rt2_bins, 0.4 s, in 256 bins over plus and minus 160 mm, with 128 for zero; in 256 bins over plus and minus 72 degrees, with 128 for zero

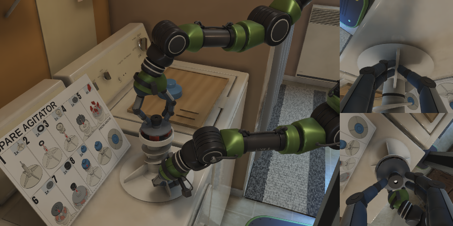R 576 277 228, -13 -7 -99, -82 -56 14, 36, tips 0 -27 145, 12 26 147, -12 26 146. L 526 339 39, 28 -36 -89, 78 62 0, 0, tips 0 9 145, 12 -8 146, -12 -8 146. Base. Camera 341 1038 776, 21 -80 -56, -97 -26 1

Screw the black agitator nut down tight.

0 128 128 128 128 128 128 201 128 129 128 128 121 128 128 123 128 128 128 128 128 128 128 254 128 128 128 128 128 128 128 128 128 128 128 128
